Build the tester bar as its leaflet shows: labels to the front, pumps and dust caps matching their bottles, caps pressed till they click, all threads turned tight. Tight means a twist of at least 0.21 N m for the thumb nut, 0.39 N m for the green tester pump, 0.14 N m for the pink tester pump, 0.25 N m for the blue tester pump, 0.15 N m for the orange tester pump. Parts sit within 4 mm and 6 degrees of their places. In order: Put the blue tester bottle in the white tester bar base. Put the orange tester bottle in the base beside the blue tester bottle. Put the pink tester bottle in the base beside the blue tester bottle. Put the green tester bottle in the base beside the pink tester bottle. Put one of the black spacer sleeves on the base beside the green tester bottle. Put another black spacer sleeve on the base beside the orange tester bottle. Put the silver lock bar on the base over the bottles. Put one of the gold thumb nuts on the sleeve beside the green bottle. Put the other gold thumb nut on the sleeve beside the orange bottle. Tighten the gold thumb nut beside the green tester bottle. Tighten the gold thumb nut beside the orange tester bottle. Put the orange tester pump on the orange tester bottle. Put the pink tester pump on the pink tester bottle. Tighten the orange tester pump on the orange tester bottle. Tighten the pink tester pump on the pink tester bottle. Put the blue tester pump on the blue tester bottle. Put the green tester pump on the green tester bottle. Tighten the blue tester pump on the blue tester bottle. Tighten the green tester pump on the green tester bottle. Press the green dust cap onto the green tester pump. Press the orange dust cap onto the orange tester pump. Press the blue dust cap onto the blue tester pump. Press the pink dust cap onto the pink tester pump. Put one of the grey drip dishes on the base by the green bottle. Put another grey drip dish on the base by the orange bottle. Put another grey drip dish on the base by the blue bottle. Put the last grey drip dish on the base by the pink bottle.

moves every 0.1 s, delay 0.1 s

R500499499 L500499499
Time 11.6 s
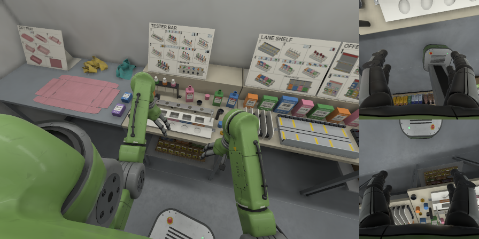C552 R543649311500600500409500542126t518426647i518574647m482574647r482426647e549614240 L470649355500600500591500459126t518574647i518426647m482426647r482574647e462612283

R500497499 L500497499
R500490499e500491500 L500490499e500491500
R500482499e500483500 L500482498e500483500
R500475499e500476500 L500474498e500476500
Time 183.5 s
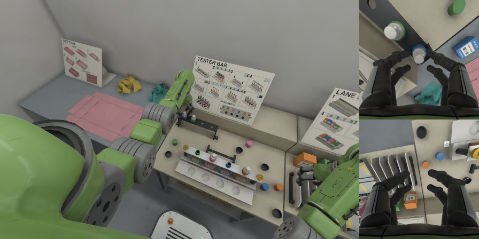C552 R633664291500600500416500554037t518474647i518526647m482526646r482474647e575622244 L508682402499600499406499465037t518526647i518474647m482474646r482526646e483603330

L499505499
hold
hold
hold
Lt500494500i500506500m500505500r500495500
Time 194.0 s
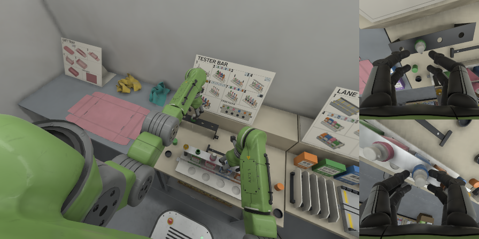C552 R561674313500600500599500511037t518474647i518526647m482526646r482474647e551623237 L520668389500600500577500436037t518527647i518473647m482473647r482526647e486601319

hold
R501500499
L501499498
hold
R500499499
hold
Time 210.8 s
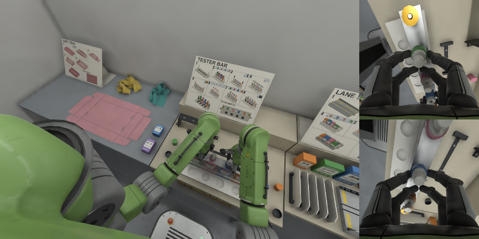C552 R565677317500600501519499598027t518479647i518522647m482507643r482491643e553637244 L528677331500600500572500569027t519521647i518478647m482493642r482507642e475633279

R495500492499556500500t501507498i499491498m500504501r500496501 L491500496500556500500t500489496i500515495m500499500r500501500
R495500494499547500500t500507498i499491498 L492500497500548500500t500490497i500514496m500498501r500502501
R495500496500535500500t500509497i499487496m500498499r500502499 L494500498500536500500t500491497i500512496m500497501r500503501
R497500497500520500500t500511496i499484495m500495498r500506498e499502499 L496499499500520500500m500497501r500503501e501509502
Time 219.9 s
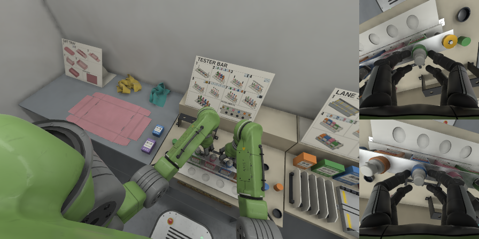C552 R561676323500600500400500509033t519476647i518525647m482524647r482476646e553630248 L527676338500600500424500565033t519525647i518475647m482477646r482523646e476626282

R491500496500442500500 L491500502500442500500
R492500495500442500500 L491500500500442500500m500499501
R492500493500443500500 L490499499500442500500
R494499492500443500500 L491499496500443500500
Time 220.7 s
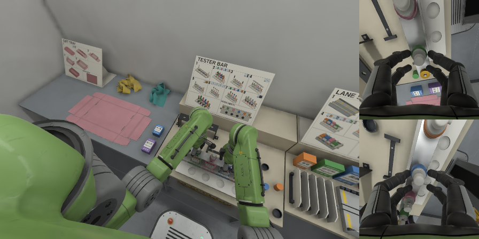C552 R556676318500600499500499400033t519476647i518525647m482524647r482476646e551625243 L521676338500600500443500418033t519525647i518475647m482476647r482524647e472619279

R503500491501444500500e500501497 L497500491500444500500e495499493
R504500493500453500500e500503497 L499500491500453500500e497499494
R503500494500465500500 L500500493500465500500e498502497
R502500496500480500500 L500500496500480500500e500504499
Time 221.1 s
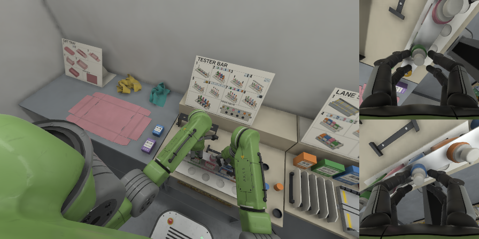C552 R557676315500600500567500426033t519476647i518525647m482524647r482476646e551626240 L520676334500600500512500401033t519525647i518475647m482476647r482525646e470618276

hold
hold
hold
Rt500506500i500494500m500494500r500505501 Lt499494500i500506500m500506500r500495500
Rr500509501 Lt499489500i500512500m500512500r500489500
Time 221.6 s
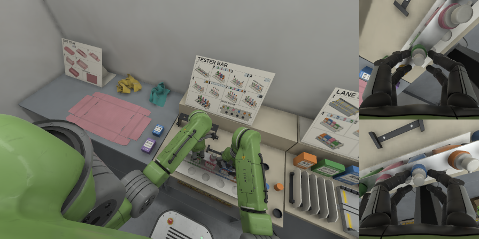C552 R558676315500600500575500434033t519476647i518525647m482524647r482476646e551625239 L520676334500600500523500403033t519525647i518475647m482476647r482525646e470619276

Rt500501500i500497500m500494500r500505501 Lt500489500i500512500r500488500
R499500500i500499499m500494500r500506500 Lt500493497i500512495m500509496r500492497
Rt500510496i500486495m500489496r500510495 L500500499t500480490i500533483m500524486r500477487
R500500500500502500500t500526489i500467485m500471485r500529484 L500500500500502500500t500468480i500547468m500537473r500464474
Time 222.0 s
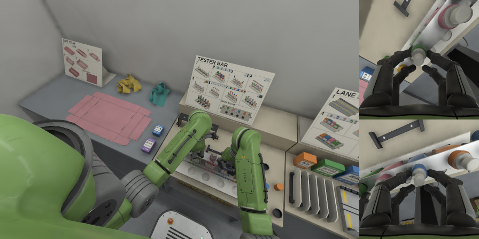C552 R558676315500600500575500434031t519477647i518523647m482518647r482483647e551625239 L520676334500600500523500403027t518521648i518477649m482487646r482514646e470619276

R499499501500513500500t500537480i500452471m500459471r500541470 L500499502500513500500t500464479i500548467m500533475r500467476
R497499502501527500500t500538478i500449466m500465473r500535473 L499499504500527500500t500462477i500551465m500532476r500468477
R496499505501542500500m500467475r500533476 L500499506501542500500t500462478m500532477
R496499507500553500500t500534481i500451469m500469478r500530479 L502499507501553500500
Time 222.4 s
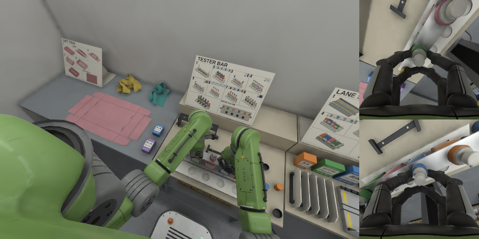C552 R557677315500600500561500421025t519481646i518522646m482505641r482496640e551626239 L520676335500600500504500400024t518520646i518479646m482496640r482506640e470619276

R498499508500558500500t500529486i500458477m500476485r500523486 L504499508500559500500
R500499508500560500500t500532484i500454473m500472482r500527482 L505499507500560500500
R502499508500560500500t500535480i500451468m500468477r500531477e500503506 L506499506500560500500e507510509
R503499507500560500500t500537479i500449466m500467475r500533475 L508499504500560500500
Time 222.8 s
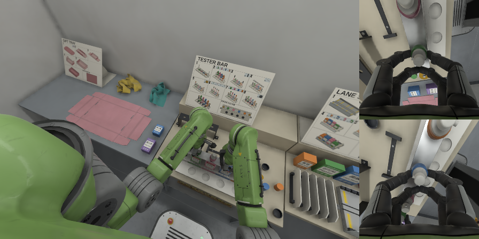C552 R556677319500600500486500401025t518481646i518522646m482506641r482496641e551630243 L521676338500600500431500428024t518520646i518479647m482497640r482506641e472622279

R505499505500560500500r500532476 L509499501500560500500
R506499504500560500500t500536479 L509499499500560500500
R507499503500560500500i500450467m500467476 L509499498500560500500
R508499501500560500500 L509499496500559500500
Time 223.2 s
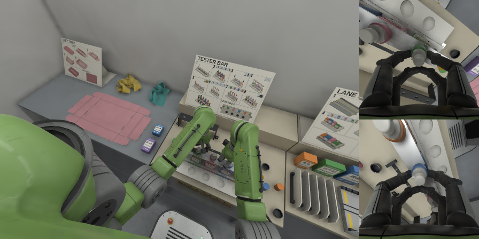C552 R558676322500600500416500446025t518481646i518521646m482505641r482496641e552631246 L525676339500600500400500506024t518520646i518479647m482497640r482506641e475625281

R508499499500560500500 L508499494500560499500
R508499497499558500500 L506498492500558499500
R506499496499549500500 L504499493500549500500
R504499496500537500500 L503499494500537500500
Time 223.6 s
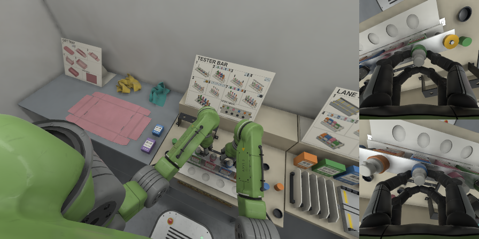C552 R562676322500600500404500528025t518481646i518521646m482505641r482496641e553634248 L528676338500600500439500579024t518520646i518479647m482497640r482506641e476628282

R501499497500521500500 L501499496500521500500
R499499498500508500500
Rt501533482i499454472m500471480r500528481
Rt501536479i499451467m500468476r500531477
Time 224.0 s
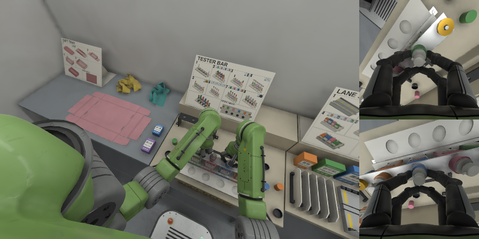C552 R563676322500600500420500560025t518481646i518521646m482505641r482496641e553635248 L529676336500600500470500595024t519520646i518479647m482497640r482506641e477629282

Ri499451467
Ri499450467m500467476r500532476
Ri499450467 L499498499
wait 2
L499498498500507500500
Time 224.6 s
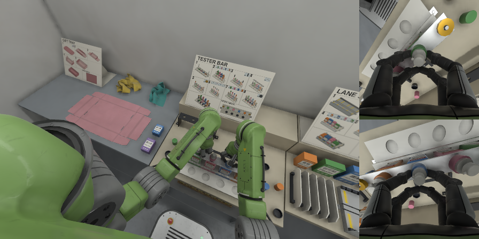C552 R563676322500600500420500560025t519481646i518521646m482505641r482496641e553635248 L529676336500600500469500595024t519519646i518479647m482497640r482506641e477629282

L499498497500514500500
L499498496500517500500
L500499496500517500500
L500499496500517500500
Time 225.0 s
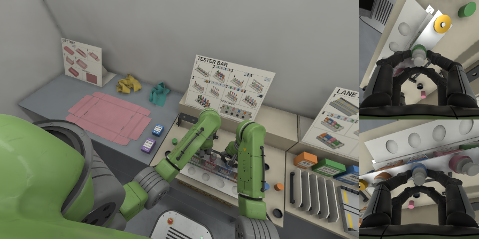C552 R563676322500600500420500560025t519481646i518521646m482505641r482496641e553635248 L529676336500600500484500599024t519520646i518479647m482497640r482506641e476630281

L499499496500517500500
L499499496500517500500
L499499496500517500500
L498499496500517500500
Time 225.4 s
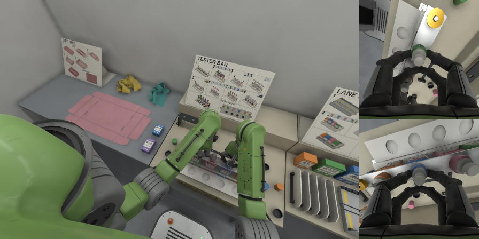C552 R563676322500600500420500560025t519481646i518521646m482505641r482496641e553635248 L529676335500600500507500600024t520520646i518479647m482497640r482506641e476631281

L498499496500517500500
L498499496500514500500
L498499497500510500500
L498499498500508500500
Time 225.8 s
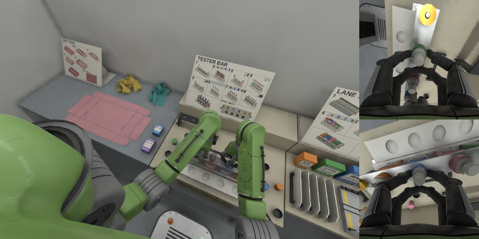C552 R563676322500600500420500560025t519481646i518521646m482505641r482496641e553635248 L529676334500600500527500596024t521520646i518479647m482497640r482506641e476631280

L498499498500508500500
L498499498500508500500
R499499499500500500500 L499499499500499500500
hold
